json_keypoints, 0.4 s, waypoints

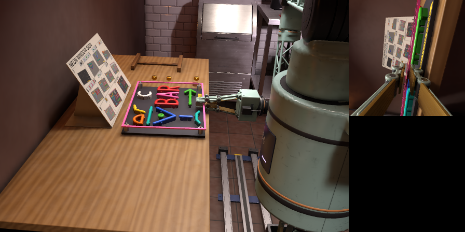R 312 -534 43, 100 6 2, 2 0 -100, 12. Base. Camera 330 778 694, 6 -87 -48, -100 -8 2
{"arm": {"points": [191.8, -541.4, 40.6, 311.2, -534.1, 59.5, 311.9, -534.0, 27.3]}, "base": [0.0, 0.0, 0.000]}

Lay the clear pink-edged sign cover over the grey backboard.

{"arm": {"points": [152.0, -544.1, 39.2, 271.3, -536.9, 58.7, 272.2, -536.9, 25.7]}, "base": [0.0, 0.0, -0.001]}
